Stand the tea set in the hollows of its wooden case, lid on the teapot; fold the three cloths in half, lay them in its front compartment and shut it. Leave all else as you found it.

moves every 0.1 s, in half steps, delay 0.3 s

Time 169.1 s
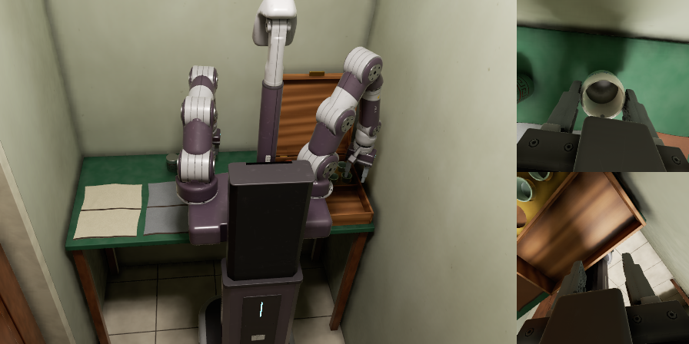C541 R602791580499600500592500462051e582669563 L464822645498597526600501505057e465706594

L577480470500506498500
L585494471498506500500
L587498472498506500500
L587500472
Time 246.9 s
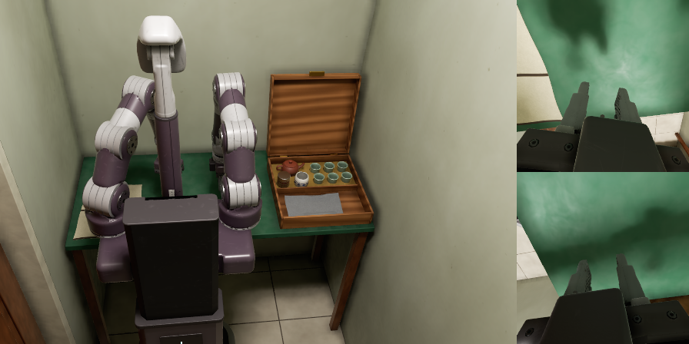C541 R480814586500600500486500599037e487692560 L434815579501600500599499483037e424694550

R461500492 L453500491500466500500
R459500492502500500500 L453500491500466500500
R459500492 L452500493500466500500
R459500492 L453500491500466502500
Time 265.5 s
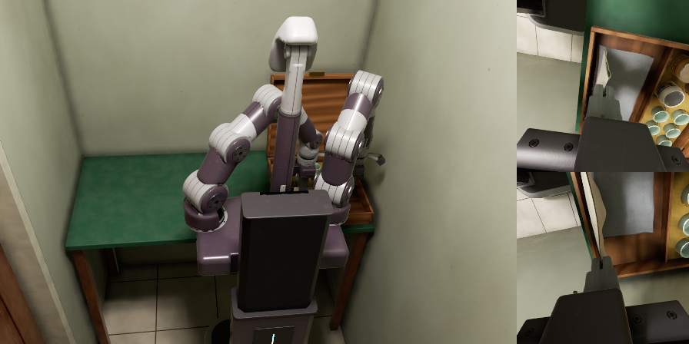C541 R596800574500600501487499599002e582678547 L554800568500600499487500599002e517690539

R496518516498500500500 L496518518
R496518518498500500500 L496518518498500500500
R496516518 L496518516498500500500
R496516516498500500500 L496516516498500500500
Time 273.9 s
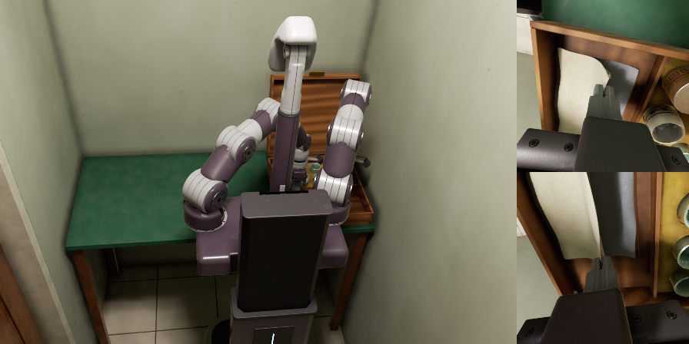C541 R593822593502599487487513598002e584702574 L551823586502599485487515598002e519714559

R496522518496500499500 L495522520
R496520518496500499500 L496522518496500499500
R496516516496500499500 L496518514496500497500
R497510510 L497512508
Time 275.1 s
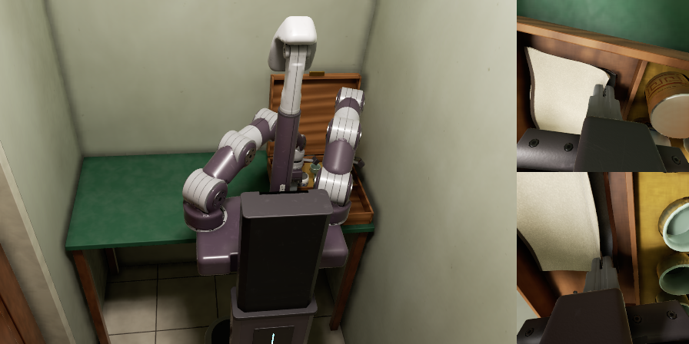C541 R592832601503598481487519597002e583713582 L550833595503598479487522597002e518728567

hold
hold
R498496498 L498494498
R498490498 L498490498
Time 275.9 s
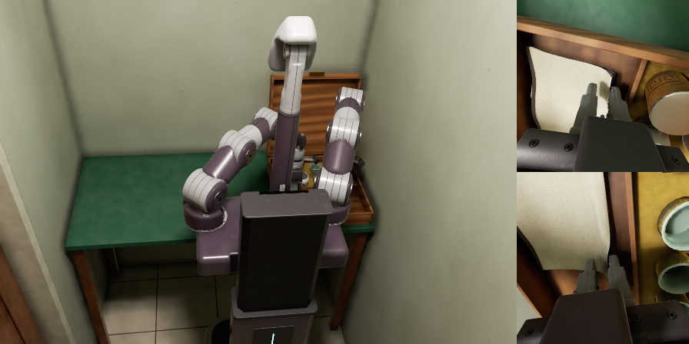C541 R592831601503598481487520597018e583713582 L550832595503598479487522597018e518727567

R493452491512500502511 L493452491514500502509
R491452491518500502500 L491452489518500502500
R491454491518500502505 L491454491520500503506
R491460491516500502500 L491458491520500505500
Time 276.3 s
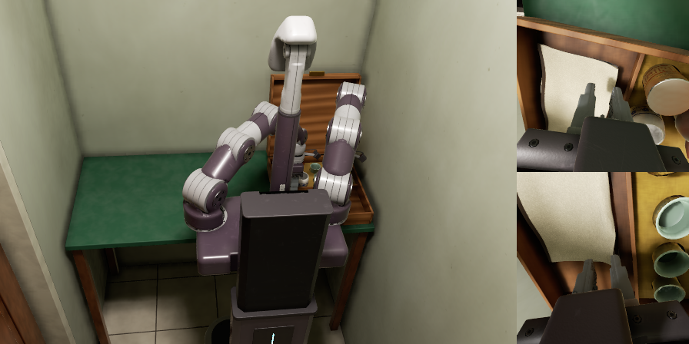C541 R592823601503599484487517598029e582706579 L550824594503598482487518598029e517721565

R493468493514500504500 L493466493516500504500
R495478495510500503500 L497478496510500503500
R497488496 L497488496506500501500
L498494498502500500500
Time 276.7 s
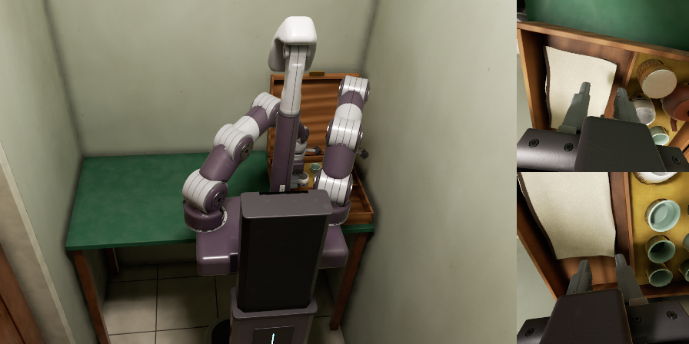C541 R590814599501600496487504599034e581696571 L548815593501600496487504599034e517708558

L498498498
hold
hold
hold
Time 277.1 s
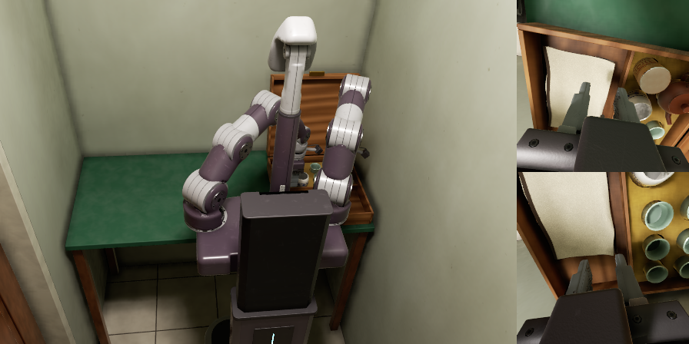C541 R590812599500600499487501599034e581693568 L548813593500600500487500599034e516705556

hold
hold
L498498498
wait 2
R494492497502500500503 L489496494500502500503
R488486500504500501504 L479494493500504500504
R481476504508500501500 L461490489500506500500
R475468509510500501503 L444488484500510500504
R466460512512498500500 L428484482500514500500
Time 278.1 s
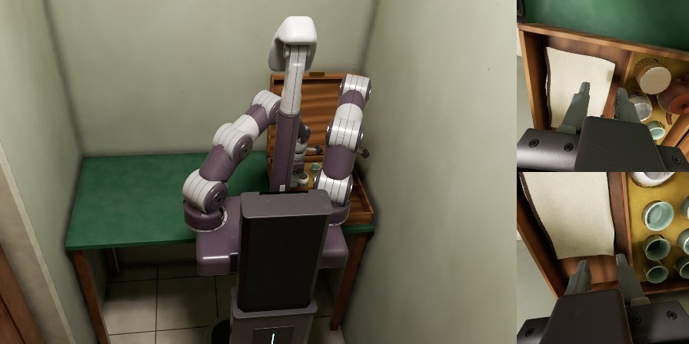C541 R590812599500600499487501599036e581693568 L548813592500600500487500599035e516704556

R462454513514498500503 L418482481500516500503
R462452515516500502500 L414482478500516500500
R463454519516500504503 L414482478500516500503
R464456525516500504500 L414482480500516502500
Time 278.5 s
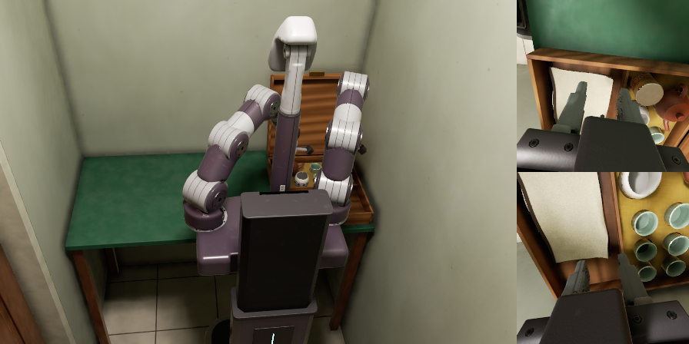C541 R585806601500600506487494599041e577688564 L537811590500600500494500600042e510699555

R464456527516500502500 L414484482500516502503
R464458529514500502500 L413488484500516502500
R463458531512500502504 L411490486500518502503
R465460536512500502500 L411490488500520502500
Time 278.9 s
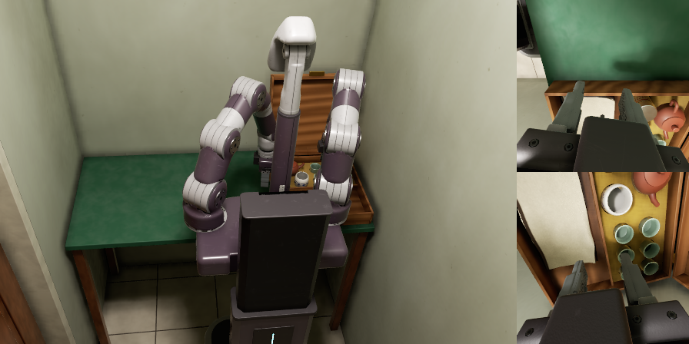C541 R577797605498598517487482598047e573682557 L519807586501600500506500600048e500691553

R467460536512500502500e491494493 L413492488500522502503e453482502
R467462536512500502500e487492492 L413494490500522502500
R467462536512500502504e488492496 L410496492500522502503e473494502
R467462538512500504500 L410498492500522502500
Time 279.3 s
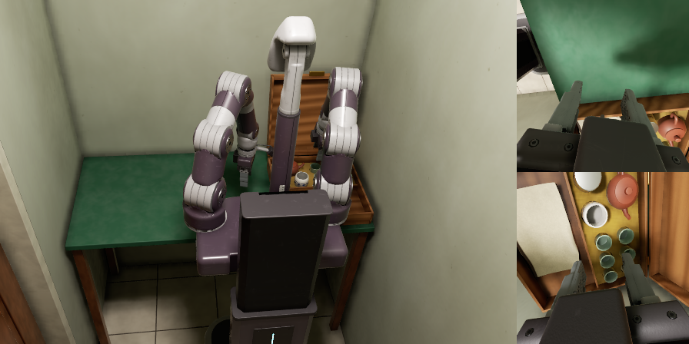C541 R571789611497597525487474596051e569679553 L504805584501600500517500599054e489687551

R469462538512498504500 L410496492500522502503
R469462538514498502500 L410496492502522502500
R468462540514500502504 L412498492502522502503
R469462538514500502500 L412498494500522502500
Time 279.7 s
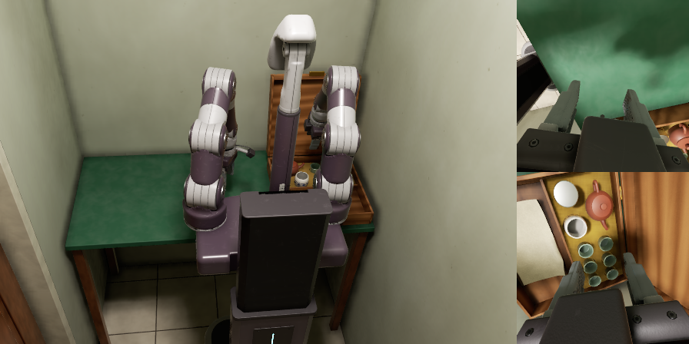C541 R563780621496594534488466593055e566677552 L483804583501600500534500594060e478684551

R469464538512500502500 L412496494500522502503
R471466534512500502500 L418496495500520502500
R476470529510500501503 L430498495500516502500
R485478520508500501500 L450498495499512504500
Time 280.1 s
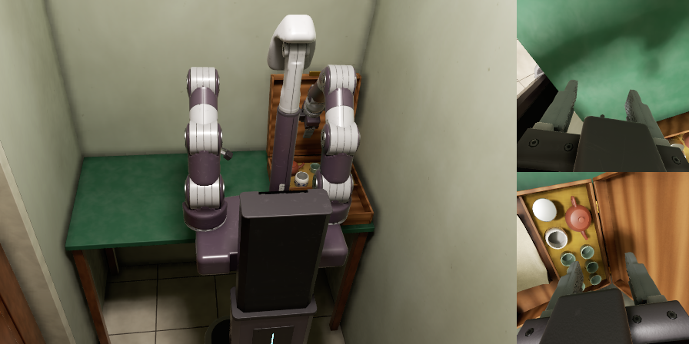C541 R557773629495590543487457589059e564676551 L465804582501600500549499587066e467683550

R490486513506500501500 L470498496499508504500
L486498498500504502500
R500496500
hold
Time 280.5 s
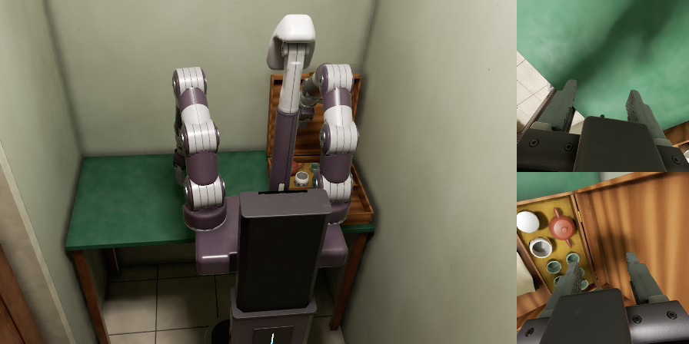C541 R552767636494587549488451586062e562676552 L451803581501600500559499581069e459684549

hold
hold
hold
R502498498 L504498501
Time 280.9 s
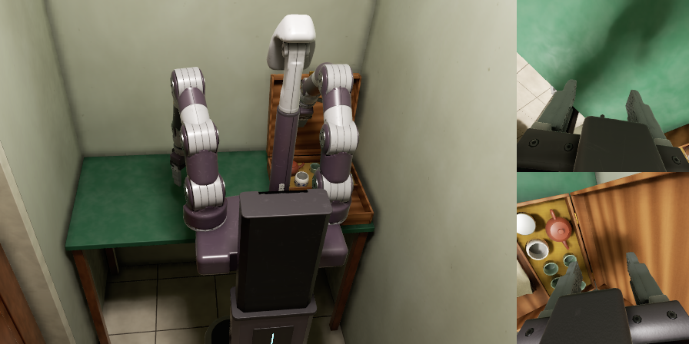C541 R551766636494586550488450586062e562676552 L449803581500600500561500580069e458684549

R504498499
hold
hold
hold
B498496500
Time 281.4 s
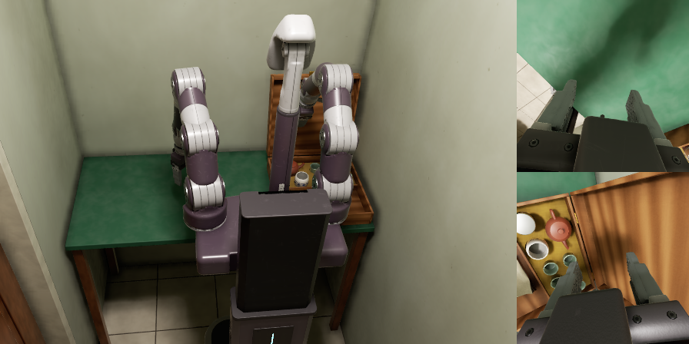C541 R551766637494586550488450586062e562676552 L449803581500600500561500580069e459684550

B491486500
B483472501
B477462501
B476459501
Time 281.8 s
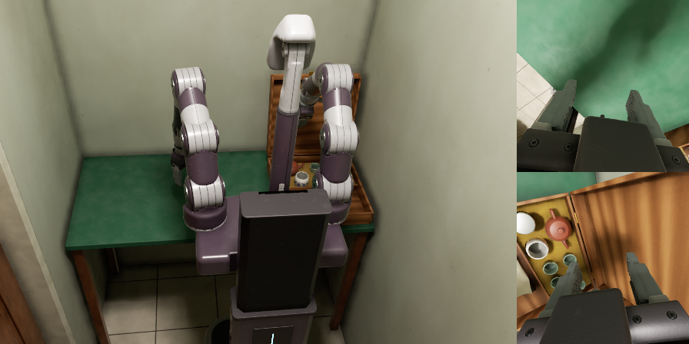C541 R552766637494586550488450586062e563676552 L449804581500600500561500580069e459684549

B479464501
B486476501
hold
hold
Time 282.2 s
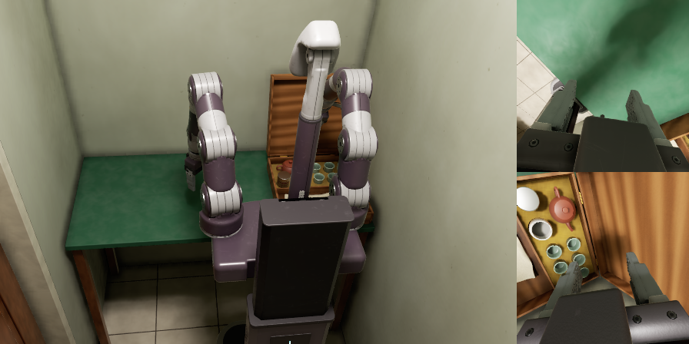C541 R564766631494586550488450586062e578676545 L462803575500600500560500580069e474684542

hold
hold
hold
hold
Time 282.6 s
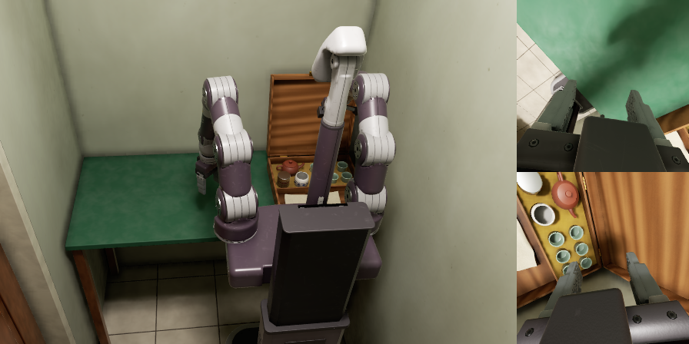C541 R573766627494586550488450586062e584676543 L471803571500600500560500580069e480684540

hold
hold
hold
R500492498 L500492498
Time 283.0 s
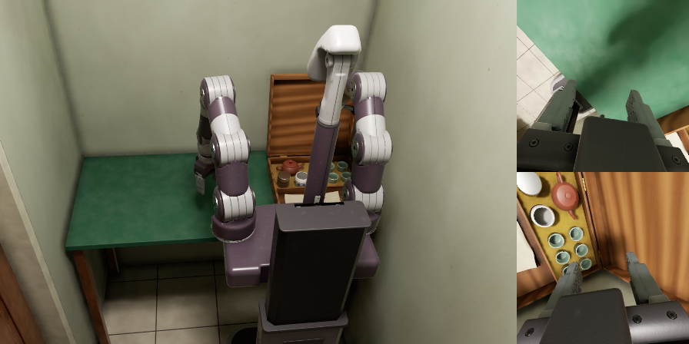C541 R573766627494586550488450586062e584676543 L471803572500600500560500580069e480684540

R503482496e500484500 L502480498e500484500
R503468496e500468502 L502468498e500470502
R500454498e500458502 L500456498e500458502
R500446498e500456498 L500448498e501452496
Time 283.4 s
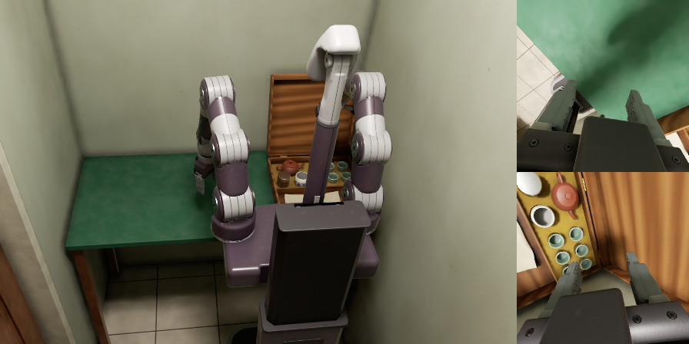C541 R572766627494587550488450586062e584676542 L470803572500600500560500580069e480684540

R500446498e500454498 L500446498e501452494
R500452498e500456500 L500452498e500456498
R500458498e500460502 L500456498e500458502
R500458498e500460502 L500458498e500458502
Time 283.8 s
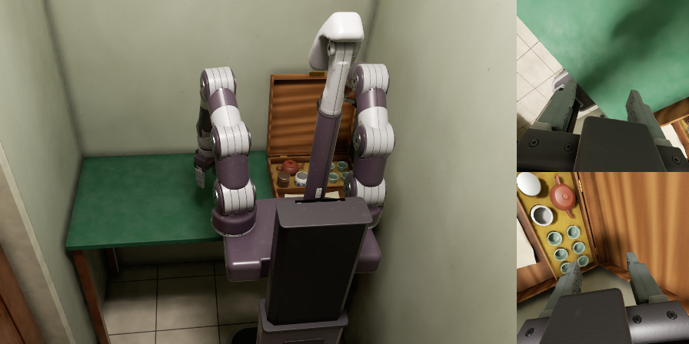C541 R573757627494587550488450586062e584668542 L470794572500600500560500580069e480675539

R500456498e500458502 L500458498e500458502
R500454498e500456502 L500454498e500458500
R500456498e500458502 L500456498e500458502
R502458498e500460502 L500458498e500460502
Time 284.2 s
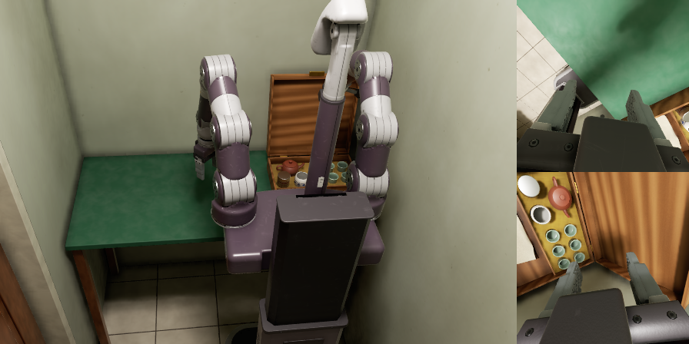C541 R572748627494586550488450586062e584659542 L470785572500600500560500580069e480666539

R502458498e500460502 L500458498e500460502
R500456498e500458502 L500456498e500458500
R501462496e499460504 L500462498e499462506
R501474496e499466508 L500474498e497470510
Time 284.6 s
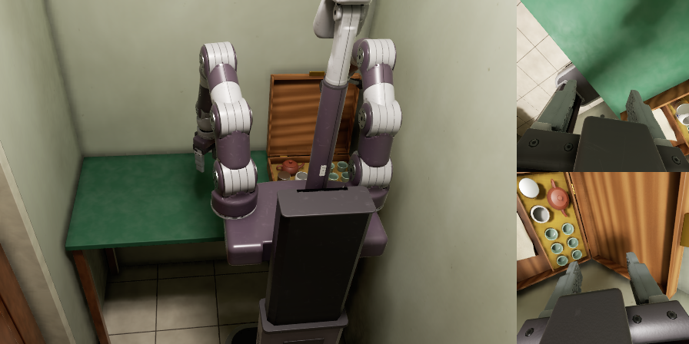C541 R573739627494586550488450586062e584650542 L470776572500600500560500580069e480657539

R500488498
L502496498
hold
hold
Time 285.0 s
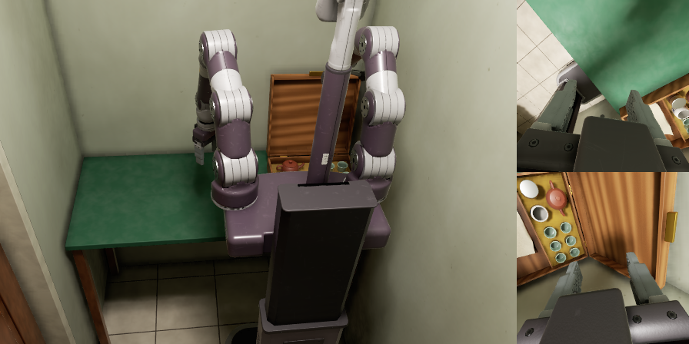C541 R573731627494586550488450586062e584642542 L470769572500600500560500580069e480649540

hold
R499496504
R498498514
R498498528
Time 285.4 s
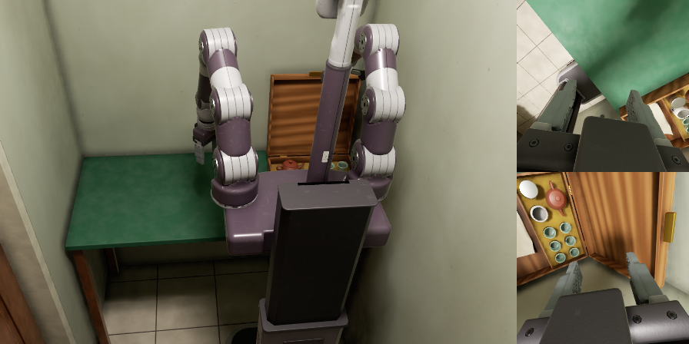C541 R572731628494586550488450586062e584641543 L470768572500600500560500580069e480649540

R496496542
R495494554
R493492562
R493494564
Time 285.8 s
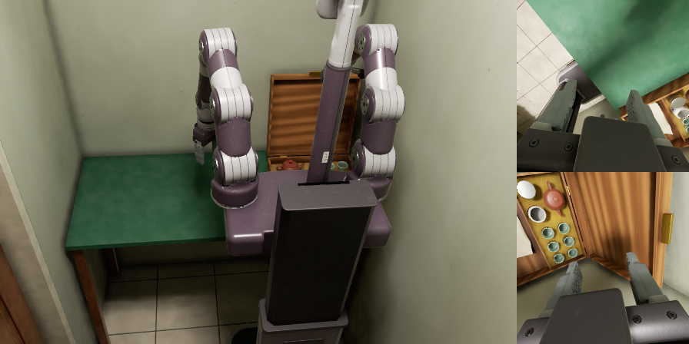C541 R572731631494587550488450586062e583642545 L470768572500600500560500580069e480649540

R491494563502502502500
R491494563
R493494564
R494494558504500501500
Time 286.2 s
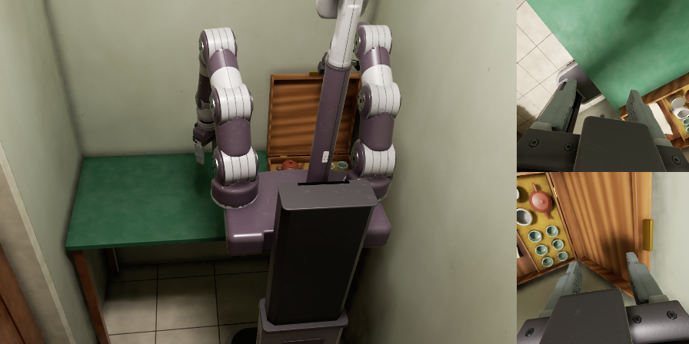C541 R571730643494587549487450586062e582647554 L470768572500600500560500580069e480649540

R495494550
R495494534
R497494520
R499496508
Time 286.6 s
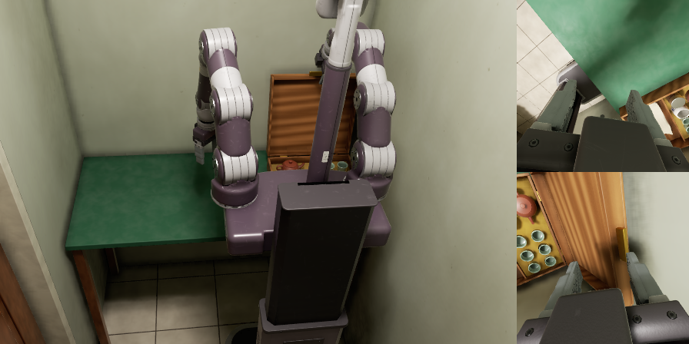C541 R569730657493586550488450586062e581655564 L470768572500600500560500580069e480649540

hold
hold
hold
L500494498
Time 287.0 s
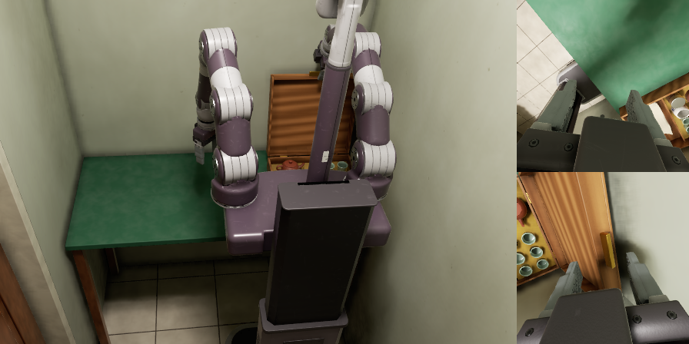C541 R568729662493586551489449585062e581659568 L470768572500600500560500580069e480649540

R500500498e499494506 L500486498e500488502
Re499486508 L500476498e499478504
Re499482510 L500468498e499470506
Re499482510 L500466498e499466504
Re498478512 L500462498e500464502
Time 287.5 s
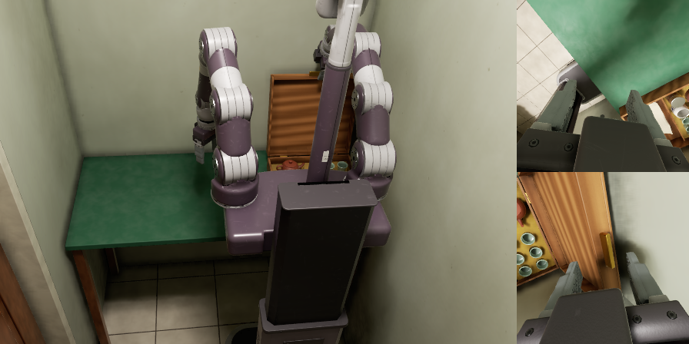C541 R568729663493586551489449585062e581658568 L470767572500600500560500580069e480648539

Re498478512 L500462498e500464502
Re499482510 L500464498e500466502
R501498496e499486508 L500470498e500472502
R500494498e499490506 L500476498e500478502
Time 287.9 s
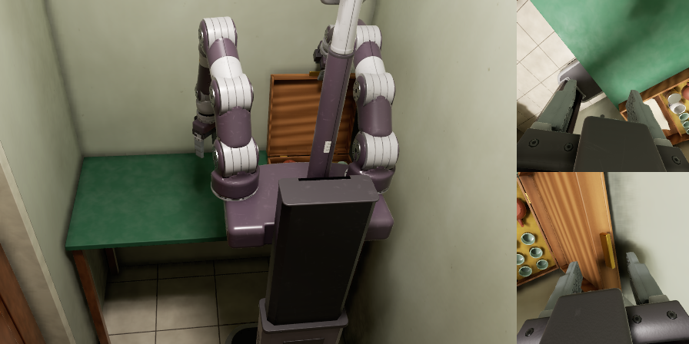C541 R568729663493586551489449585062e580654569 L470760572500600500560500580069e480641540

Re499494504 L500484498
hold
hold
hold
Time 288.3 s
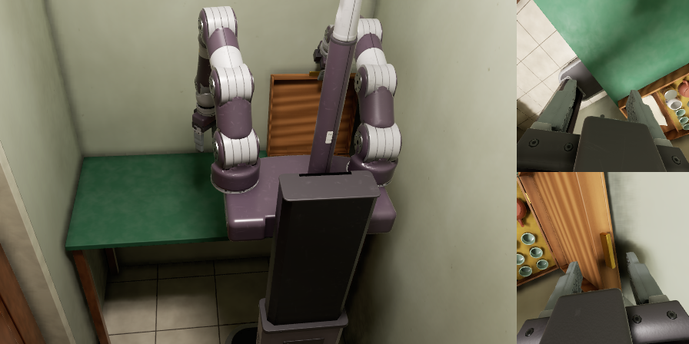C541 R568729663493586551489449585062e580650571 L470754572500600500560500580069e480635540

hold
R500500498
R500506500500500500496
R499512506
R499518510500500500496
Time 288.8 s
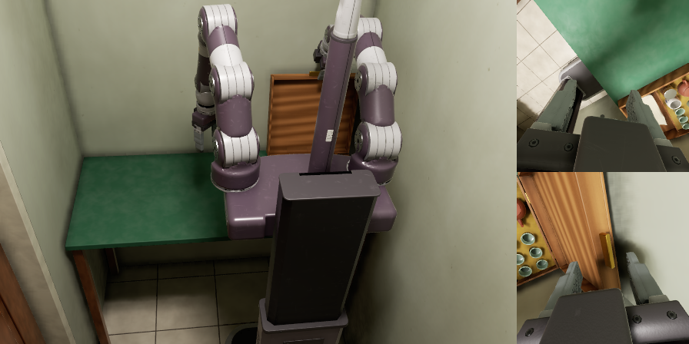C541 R568729663493586551489449585062e580650571 L470753572500600500560500580069e480634540

R498524514
R498528514500500500497
R498526514
R497522510
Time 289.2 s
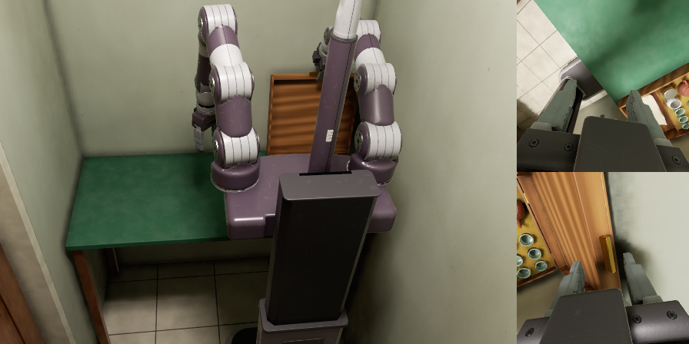C541 R568732665493586551489449585054e580652573 L470753572500600500560500580069e480634540

R497514506
R499508504
hold
hold
